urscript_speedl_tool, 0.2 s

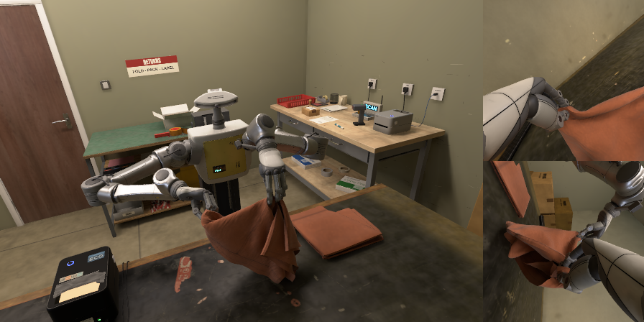R -150 533 698, 26 54 -80, 93 -37 6, 0, tips 19 51 131, 25 62 136, 7 59 134, -12 54 132. L 59 446 687, 5 97 -26, -18 26 95, 0, tips 19 -54 130, 28 -66 137, 5 -60 135, -11 -54 131. Base. Camera 768, -3 42 91, 100 8 0

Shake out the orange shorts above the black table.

speedl(in_tool([-0.084, 0.005, -0.049, 0.02, 0.30, 0.56]), a=5) # right
rq_move(255) # right
set_thumb([0.000, 0.000, 0.000]) # right
set_index([0.000, 0.000, 0.000]) # right
set_middle([0.000, 0.000, 0.000]) # right
set_ring([0.000, 0.000, 0.000]) # right
speedl(in_tool([-0.008, 0.005, 0.014, 0.00, 0.00, 0.00]), a=5) # left
rq_move(255) # left
set_thumb([-0.025, 0.175, 0.085]) # left
set_index([0.018, -0.111, 0.050]) # left
set_middle([0.004, -0.065, 0.030]) # left
set_ring([0.000, -0.041, 0.000]) # left
set_base([0.000, 0.000, 0.00])
